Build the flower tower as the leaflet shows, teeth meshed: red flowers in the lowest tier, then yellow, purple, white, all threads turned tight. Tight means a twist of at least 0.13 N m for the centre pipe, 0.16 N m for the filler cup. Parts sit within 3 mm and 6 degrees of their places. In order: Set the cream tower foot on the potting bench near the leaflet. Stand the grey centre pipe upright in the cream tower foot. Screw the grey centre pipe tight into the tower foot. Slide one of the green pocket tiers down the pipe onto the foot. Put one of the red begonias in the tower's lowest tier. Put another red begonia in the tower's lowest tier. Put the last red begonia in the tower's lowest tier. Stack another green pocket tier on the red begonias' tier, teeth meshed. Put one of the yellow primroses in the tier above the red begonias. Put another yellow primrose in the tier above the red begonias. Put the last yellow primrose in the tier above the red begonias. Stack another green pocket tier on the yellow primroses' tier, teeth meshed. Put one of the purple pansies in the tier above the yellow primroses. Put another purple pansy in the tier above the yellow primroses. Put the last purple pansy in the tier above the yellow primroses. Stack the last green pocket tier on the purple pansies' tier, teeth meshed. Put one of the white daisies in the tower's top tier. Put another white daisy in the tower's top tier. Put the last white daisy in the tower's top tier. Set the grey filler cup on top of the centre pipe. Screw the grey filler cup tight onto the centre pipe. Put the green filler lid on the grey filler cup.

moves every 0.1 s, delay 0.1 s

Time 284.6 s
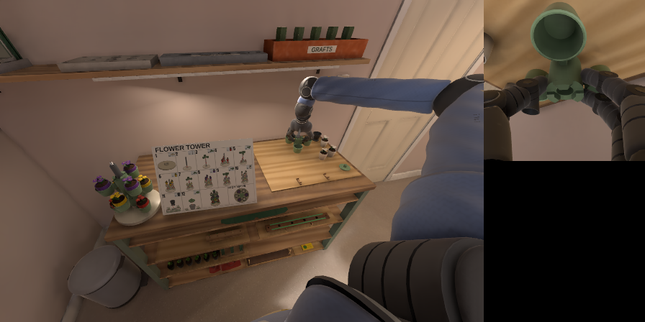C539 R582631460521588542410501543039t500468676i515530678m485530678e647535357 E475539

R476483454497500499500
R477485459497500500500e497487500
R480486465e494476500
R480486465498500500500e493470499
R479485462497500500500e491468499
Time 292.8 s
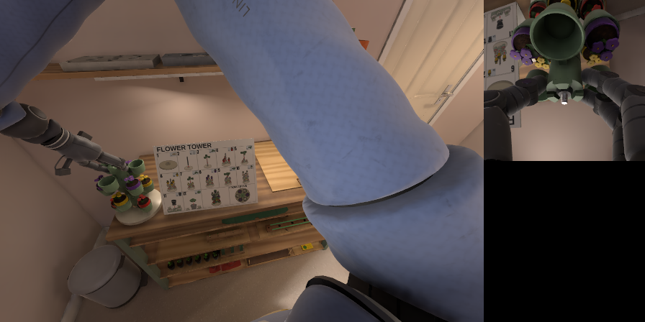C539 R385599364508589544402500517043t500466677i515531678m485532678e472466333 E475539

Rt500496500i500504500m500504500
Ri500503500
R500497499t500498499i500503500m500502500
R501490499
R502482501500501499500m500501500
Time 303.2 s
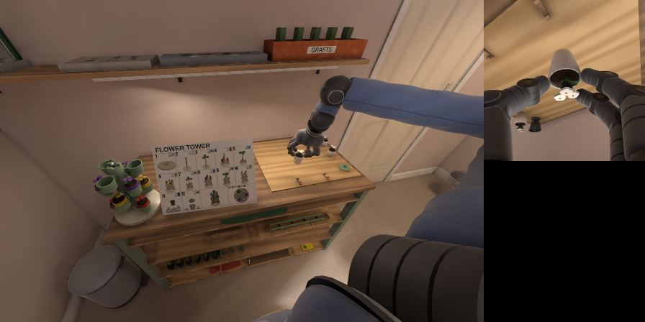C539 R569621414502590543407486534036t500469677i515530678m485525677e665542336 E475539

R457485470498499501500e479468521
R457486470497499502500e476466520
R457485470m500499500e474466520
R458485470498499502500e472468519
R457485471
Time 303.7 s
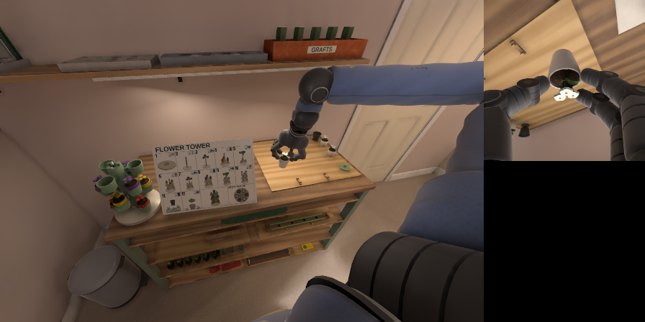C539 R547614398499591541407484534036t500469677i515530678m485526677e651521349 E475539

R456485473498499502500
R454485474e461467520
R454485477e457464519
R452484479498499501500m500501500e454467518
R452484482i500496499e455472515
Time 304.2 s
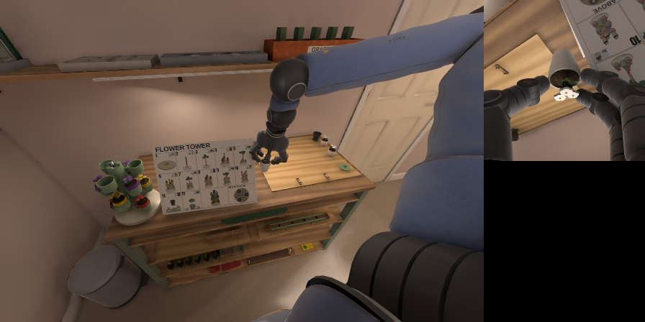C539 R523606384497592539407483534036t500469677i515530678m485525677e627500361 E475539

R451484485e452473514
R450484487i500495499e451474512
R449484489e451476510
R449485491500499501500m500499500e452480507
R450486491e454482504
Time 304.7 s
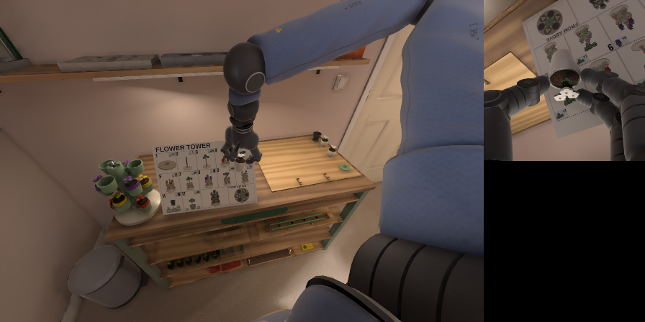C539 R494598376497593538407483533036t500469677i515530678m485526677e590479369 E475539

R450486491e452477499
R451486491500499501500e453473493
R451487490e453469486
R450488491e453476487
R450489491500499501500m500501500e456489494
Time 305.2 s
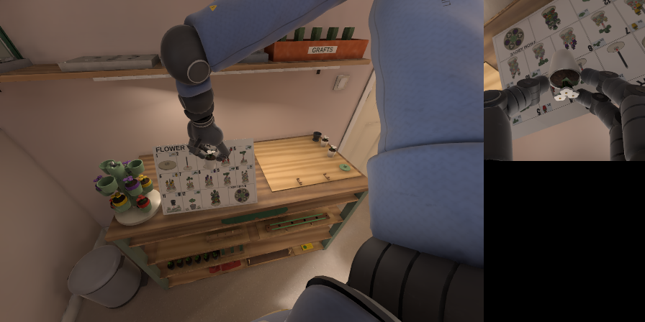C539 R466591372496593538407483532036t500469677i515530678m485525677e560463364 E475539

R450490492i500496499e457495497
R449491492e455497497
R448492491i500495499e455498496
R448492490e455499494
R448492489501499500500m500499500e455500492
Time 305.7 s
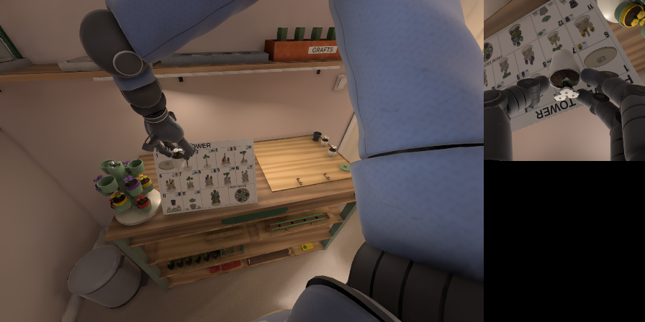C539 R441587368496593537407483532036t500469677i515530678m485526677e539460361 E475539

R449493488e453501490
R449495487502499500500e451501487
R449496485503500499500e447501483
R451498482503500498500e445503479
R451499479504500497500e442504474
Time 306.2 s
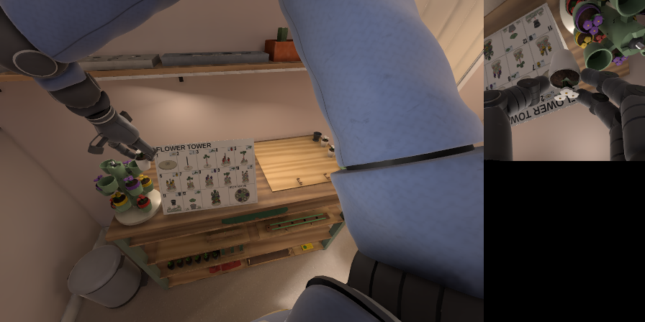C539 R413584362497592539406484531036t500469677i515530678m485525677e510460353 E475539

R453500478504500496500m500501500e441501465
R457500479504501496500e445493453
R464500482504501497500t500503499i500496499e455496458
R474499486503500498500i500495499e469503474
R485499492502499500500
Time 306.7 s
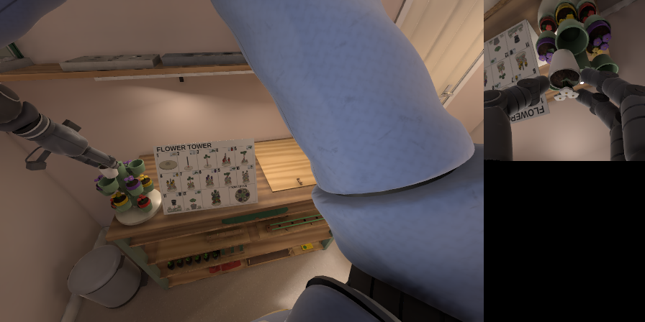C539 R388585351505589545406490532036t500469677i515530678m485526677e478459330 E475539

R494499497t500504499i500494499m500499500
Rt500505499
hold
hold
Rt500504499i500495499
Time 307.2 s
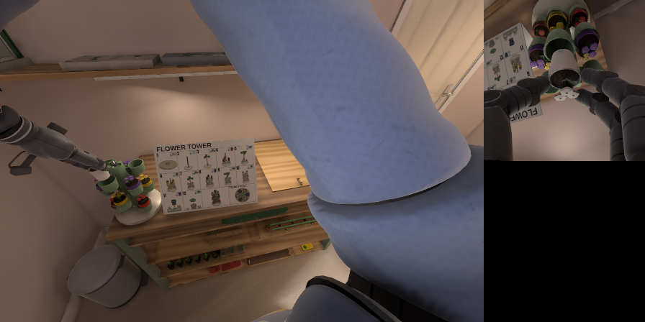C539 R385585350505588546406489531036t500470677i515531679m485525677e476459329 E475539

Rt500503499m500501500
R501499499
R501500499t500502499i500496499
hold
Rt500504499i500495498
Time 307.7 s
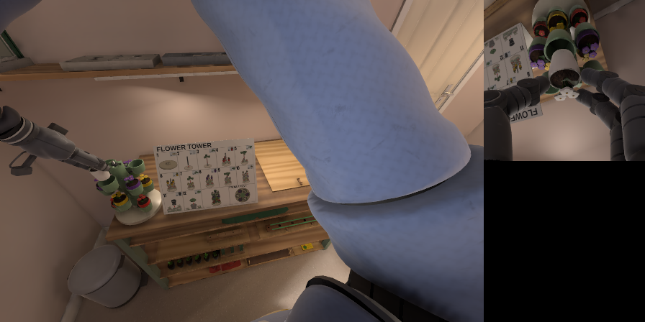C539 R385585350505588546406489531037t500469676i515531679m485526677e476459329 E475539

Rt500505499i500494498m500499500
Rt500506499i500493499m500498500
R501502499i500493499
R501506499
R501513499t500504499i500494499
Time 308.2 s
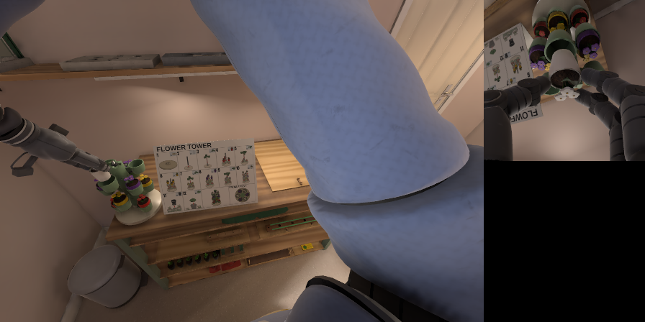C539 R385586350505588547406489531035t500470676i515531679m485524677e476460329 E475539

R501519499t500503499i500495499m500501500
R501520499t500502500m500502501
R501516499t500501500i500496499e492508502
R501511498m500502501e494506501
R501505498i500497499
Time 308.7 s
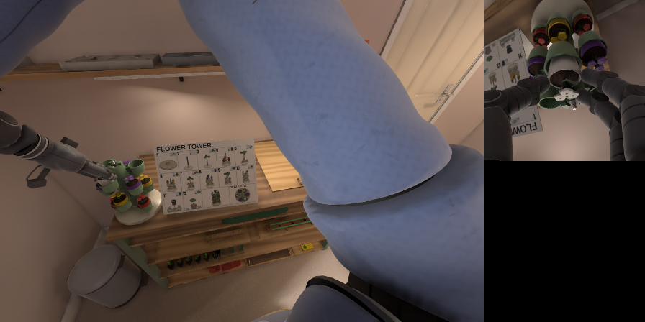C539 R385596350505588547406489531037t500469677i515531679m485526678e473464331 E475539

R501503499t500501500i500499500
Rt500500499i500501500m500499500
Rt500498500i500502500m500501500
Rt500497500i500503500m500503500
Rt500496500i500504500m500505500
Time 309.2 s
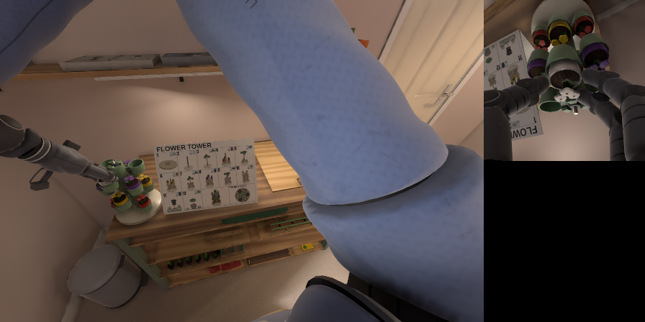C539 R386597350505588546406489531039t500468677i515532679m485527678e473465332 E475539

Rt500495500i500505500m500508500
Ri500503500m500507500
Ri500501500
hold
hold
hold
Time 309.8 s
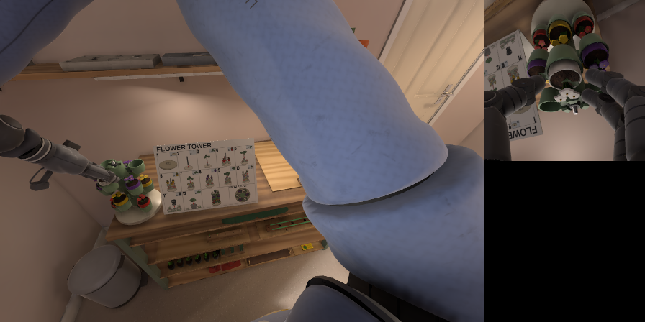C539 R386597350505588546406489531051t500463677i515537679m485536678e473465332 E475539

R500492499t500499500m500501500
R501484499
R505476503
R511473509499500501500
R521478521497500503500e538488520
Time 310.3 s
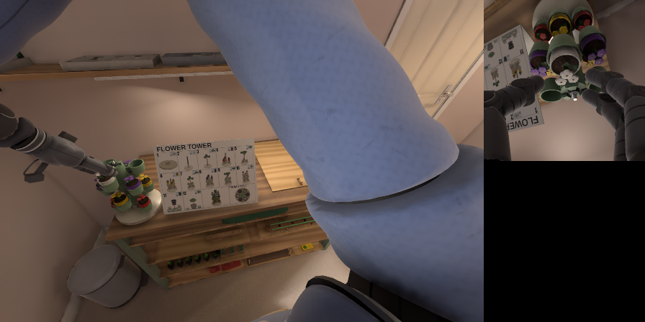C539 R388588352504589546406488531052t500462677i515537679m485536678e479461333 E475539

R532485530495499505500e551491532
R540491530495499504500e555494535
R545494525496500503500e554496531
R548498514498500502500e550497524
R550501507e546496518
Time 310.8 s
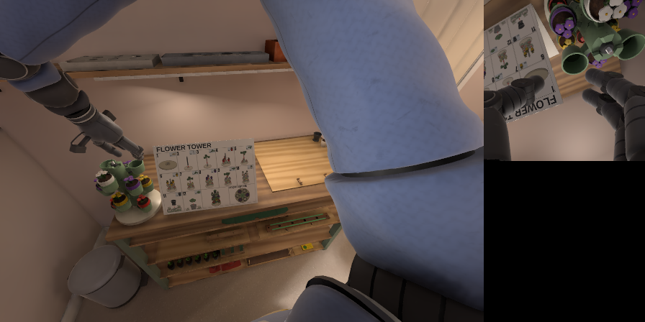C539 R406584365497592540406484531052t500462677i515537679m485536678e502457346 E475539

R551502504e544497514
R551502504500501499500e544498513
R552503505e544499512
R552503505e545500511
R552504504499501499500e547502509
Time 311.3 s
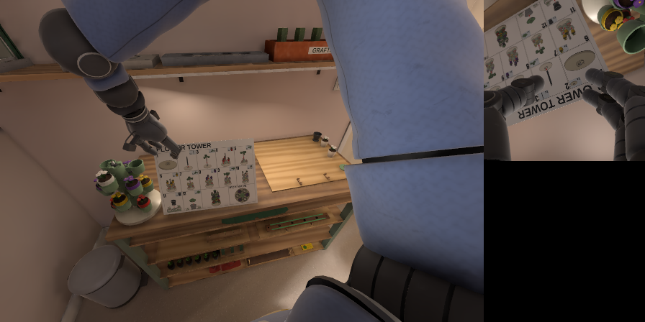C539 R436586369497592540406483531052t500462677i515537679m485536678e528454354 E475539

R551504504e546503508
R552505505500501499500e547505508
R551506505e548507507
R550507505500501499500e548509506
R551508505e550511505
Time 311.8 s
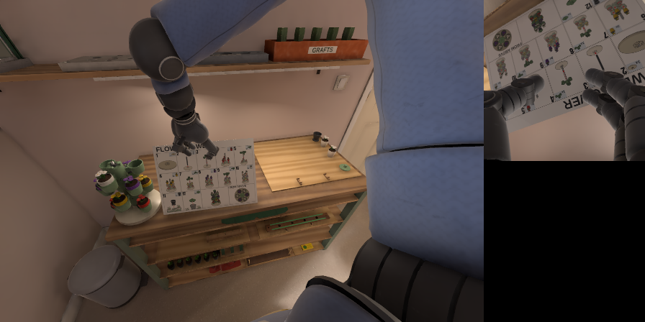C539 R467590373497592539407484532052t500462677i515537679m485536678e561456358 E475539

R552510506e551514505
R551511506e551516504
R550511506500501499500e551518502
R550512506e553522500
R549512505e554525499
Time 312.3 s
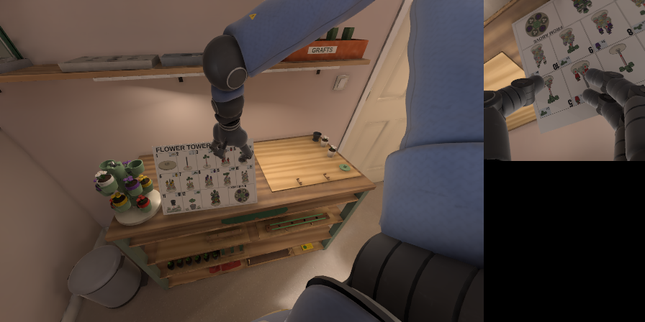C539 R493596376498592539407484533052t500462677i515537679m485536678e585463359 E475539

R549512506500501499500e556527497
R550512508e558530493
R549511510e559534490
R547511513501501499500e557537489
R546511516e555540487
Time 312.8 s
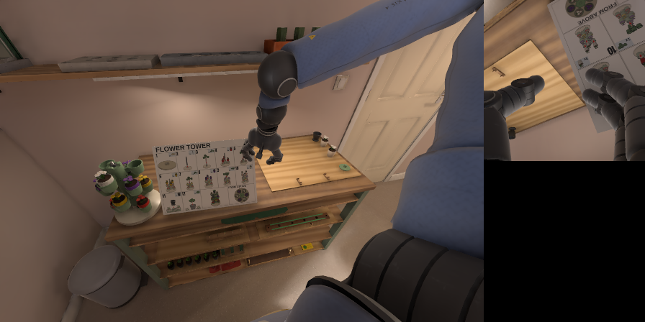C539 R521604382498592539407484533052t500462677i515537679m485536678e617479355 E475539

R545510519501501498500e554543485
R545510521e551545482
R544510524e547547480
R543509527502501498500
R543509528
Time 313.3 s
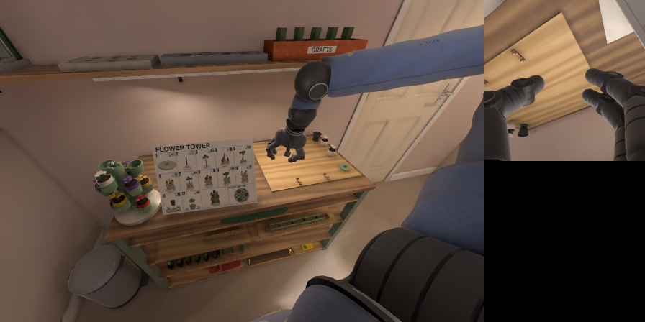C539 R546610394499592540407485534052t500462677i515537679m485536678e646502346 E475539

R542509529502501498500e535550480
R542509528
R541508529502501498500e527557482
R542509529502501498500
R544509529502501498500
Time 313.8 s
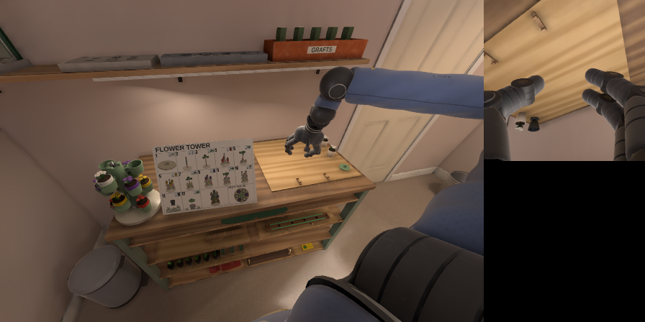C539 R572617412501591541407486534052t500462677i515537679m485536678e667536333 E475539

R543508529502501498500
R541508528502501498500
R535507524
R529505520502500498500
R527503519
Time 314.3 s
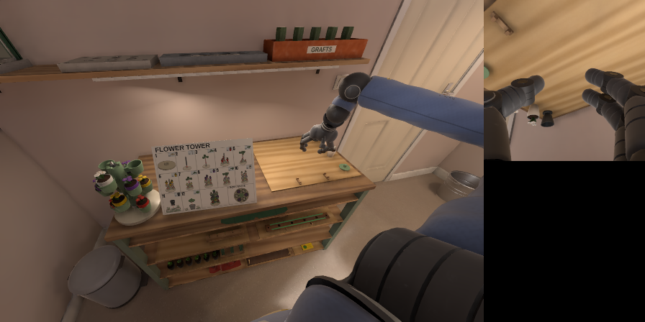C539 R593623427503591542407487534052t500462677i515537679m485536678e673553325 E475539

R532505522502501498500
R538507526
R542508528502501499500e504522489
R543509528503501498500
R546510532
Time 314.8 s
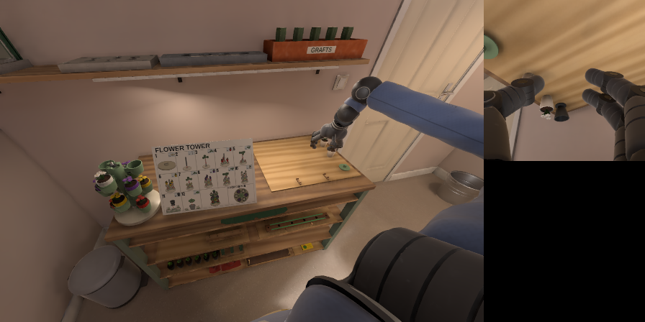C539 R614628442505590544407488535052t500462677i515537679m485537678e675562320 E475539

R544510530
R540507527502500499500e501507497
R536505524503500498500e501505498
R527503518
R517501511
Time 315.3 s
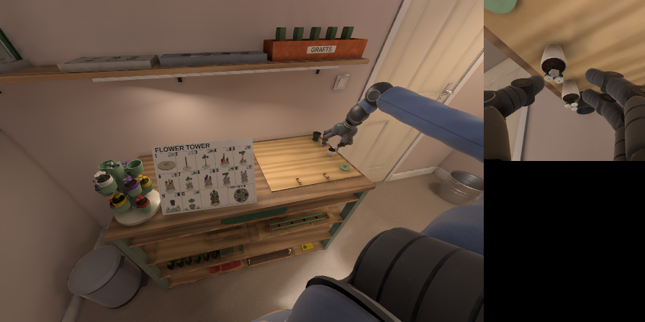C539 R634633456507589546407489535052t500462677i515537679m485536678e675563319 E475539

R508498506
hold
hold
hold
hold
hold
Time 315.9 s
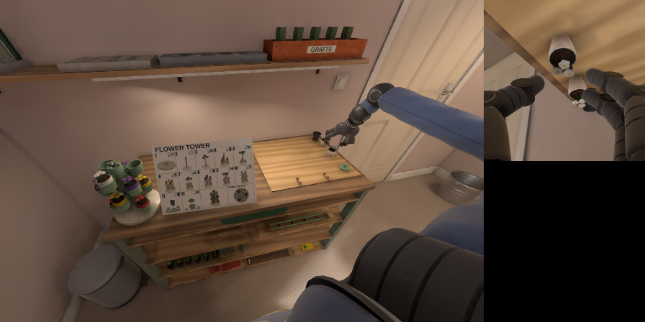C539 R637634458507588546407489535052t500462677i515537679m485537678e675562320 E475539

R499497498
R498497498
hold
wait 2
R500502499
R499507499t500501500i500498500m500499500e500495501
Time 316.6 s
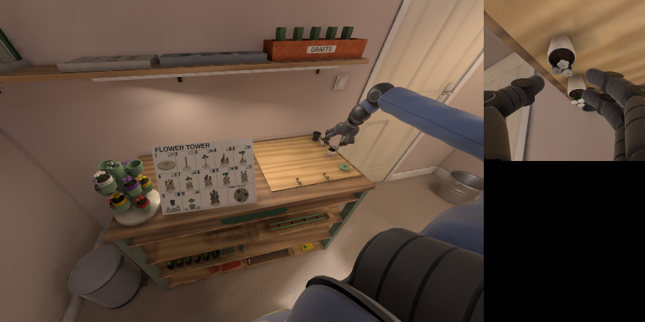C539 R636633458507588547407489535052t500462677i515537679m485537678e675562320 E475539

R499513498500501500500t500504499i500496499m500497499e500494501
R500517498t500501500i500499500m500499500e500496501
R500515499t500501500e500499500
R500511499i500501500e500498501
R499507498e501497500
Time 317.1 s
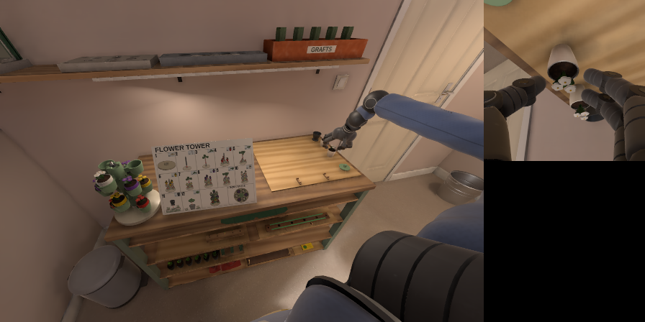C539 R636641458508588546407490536049t500464676i515535678m485535678e675560320 E475539

R499504498
hold
hold
Rt500504500i500495500m500495500
Rt500505500
Rt500505500i500495500m500495500
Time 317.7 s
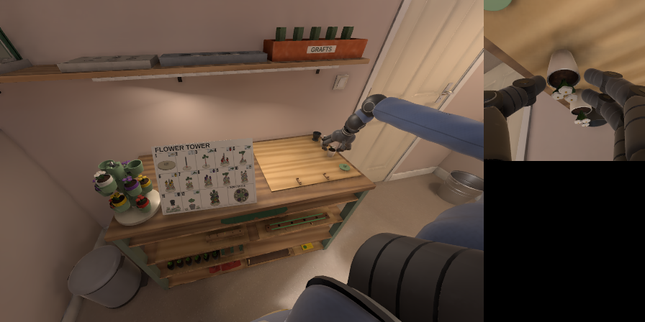C539 R636644458508588546407489536047t500465676i515534678m485535678e675560319 E475539

Rt500502500i500498500m500498500
Rt500504499i500496499m500496499
Rt500507498i500493498m500495498
Rt500508498m500494498
Rt500508498i500491498m500495499
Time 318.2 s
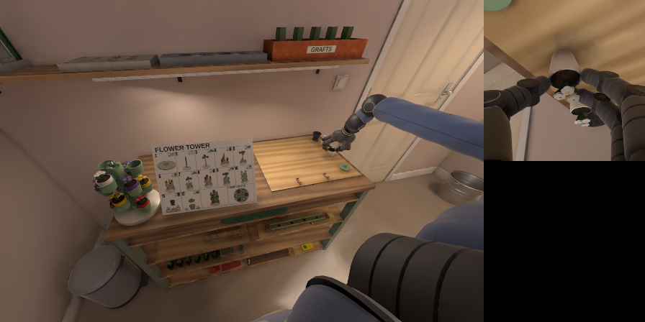C539 R636644458508588546407489536036t500470676i515531678m485527677e675560319 E475539

hold
hold
R497486497t500506498i500493498m500499500
R493476494t500505499i500493499m500500501
R479476486t500504499m500501500
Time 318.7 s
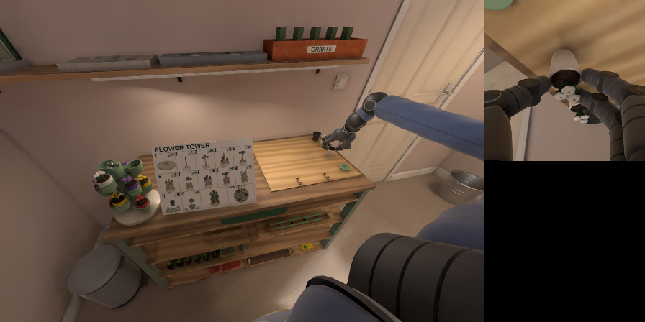C539 R635639456508588546407489536035t500471676i515531678m485525677e675560319 E475539

R465482477i500494499
R458485472
R456486471t500503500
R455487470
R456487470
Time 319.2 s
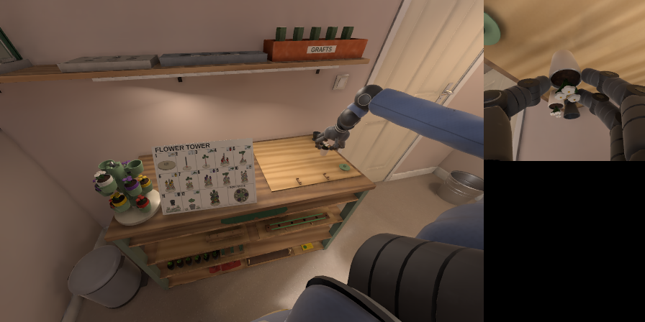C539 R613631442508588547407489536036t500470677i515531679m485525677e675559320 E475539

R456487470m500501501
R456488470t500503499i500495499
R456487471t500502499m500501501
R457487472499501501500i500496499m500501500
R463490475t500501500m500501500
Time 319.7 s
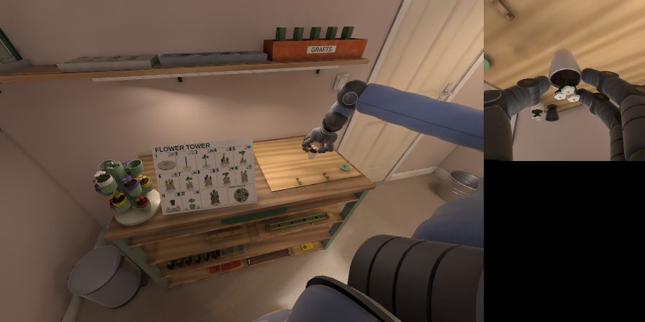C539 R592625428508588547407489536037t500469677i515531679m485526678e673553325 E475539

R471491480t500502500
R476492483t500503499i500495499
R472492481t500504499m500499500e490473512
R464488477e485462517
R454485469i500495499e477453524
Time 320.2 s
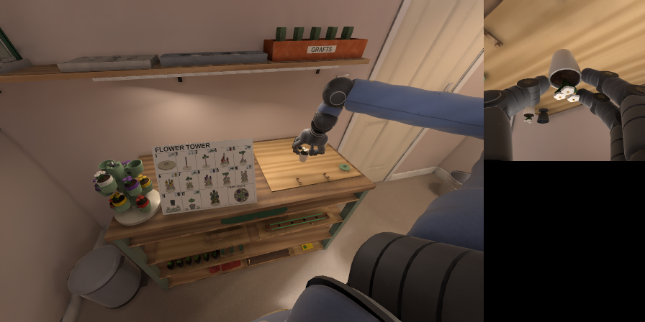C539 R577622418508588547408489537037t500469677i515531678m485527678e667544333 E475539

R451484467e472453527
R454486468e469458526
R456487470e467462525
R456487471t500503499i500496499e463462525
R456487471m500501500e458462524
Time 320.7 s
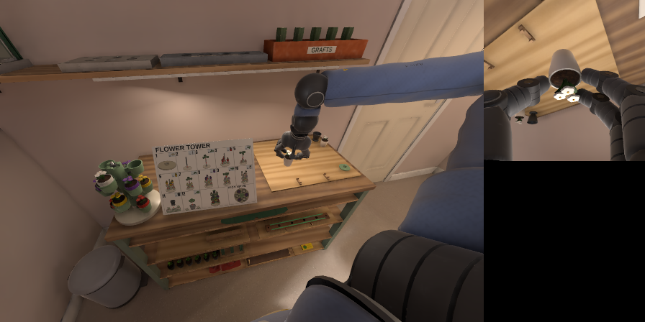C539 R552615401508588547408489537036t500469677i515531678m485526678e650517348 E475539

R455487470e454461523
R454487470499500501500i500495499e450463521
R458489475m500499500e451460514
R470494484499499501500t500504499i500494499e458449497
R485496492e466440479
